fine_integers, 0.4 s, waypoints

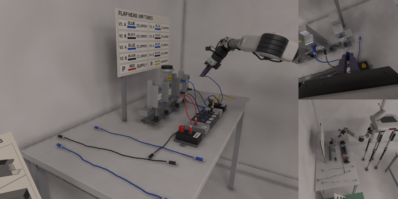R 847 -75 1085, 57 -8 -82, -13 -99 1, 10. Base. Camera 469 1195 1300, 50 -82 -28, -85 -52 1
84661,-7473,108493,29459,-1917,9247,1027,0,0,0

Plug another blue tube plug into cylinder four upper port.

87581,-6718,106662,29836,-303,9413,0,-7,2,-1
